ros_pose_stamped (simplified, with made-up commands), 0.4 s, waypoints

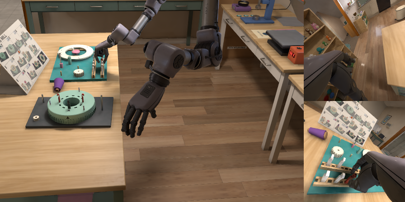R 139 -412 80, 5 -3 -100, 46 -89 5, 7, tips 15 31 124, 22 62 125, 5 44 74, -11 40 66, -27 38 59. L 592 424 327, 0 0 -100, -100 0 0, 96, tips 15 12 123, 26 -105 124, 5 -106 125, -16 -106 122, -40 -102 103. Base. Camera 1149 1031 947, -59 -59 -55, -72 69 3
right_pose: {position: {x: 0.1387, y: -0.4122, z: 0.0803}, orientation: {x: 0.971, y: 0.236, z: 0.019, w: 0.020}}
right_gripper: {position: 0.0070}
right_thumb: {thumb_x: 0.0148, thumb_y: 0.0311, thumb_z: 0.1244}
right_index: {index_x: 0.0218, index_y: 0.0625, index_z: 0.1252}
right_middle: {middle_x: 0.0050, middle_y: 0.0436, middle_z: 0.0738}
right_ring: {ring_x: -0.0113, ring_y: 0.0403, ring_z: 0.0659}
right_little: {little_x: -0.0271, little_y: 0.0376, little_z: 0.0592}
left_pose: {position: {x: 0.5923, y: 0.4244, z: 0.3270}, orientation: {x: -0.707, y: 0.707, z: 0.000, w: 0.000}}
left_gripper: {position: 0.0960}
left_thumb: {thumb_x: 0.0150, thumb_y: 0.0120, thumb_z: 0.1231}
left_index: {index_x: 0.0259, index_y: -0.1054, index_z: 0.1244}
left_middle: {middle_x: 0.0050, middle_y: -0.1062, middle_z: 0.1253}
left_ring: {ring_x: -0.0161, ring_y: -0.1063, ring_z: 0.1217}
left_little: {little_x: -0.0397, little_y: -0.1020, little_z: 0.1032}
base: {forward: 0.0000, left: 0.0000, turn_left: 0.000}

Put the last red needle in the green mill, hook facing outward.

right_pose: {position: {x: 0.1382, y: -0.4121, z: 0.0730}, orientation: {x: 0.971, y: 0.236, z: 0.018, w: 0.020}}
right_gripper: {position: 0.0068}
right_thumb: {thumb_x: 0.0146, thumb_y: 0.0303, thumb_z: 0.1244}
right_index: {index_x: 0.0222, index_y: 0.0624, index_z: 0.1252}
right_middle: {middle_x: 0.0050, middle_y: 0.0431, middle_z: 0.0736}
right_ring: {ring_x: -0.0115, ring_y: 0.0403, ring_z: 0.0660}
right_little: {little_x: -0.0271, little_y: 0.0376, little_z: 0.0589}
left_pose: {position: {x: 0.5926, y: 0.4244, z: 0.3261}, orientation: {x: -0.707, y: 0.707, z: 0.000, w: 0.000}}
base: {forward: 0.0000, left: 0.0002, turn_left: 0.000}
